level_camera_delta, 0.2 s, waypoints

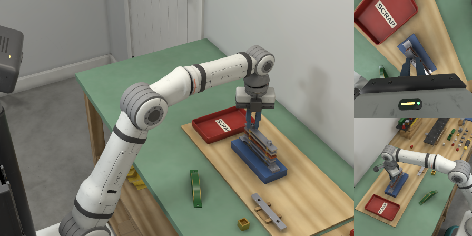R 221 1026 1285, 0 100 0, 100 0 -5, 13. Base. Camera 1154, -1 62 79, 100 1 0

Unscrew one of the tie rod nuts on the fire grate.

R499500500500452500487 B500500500
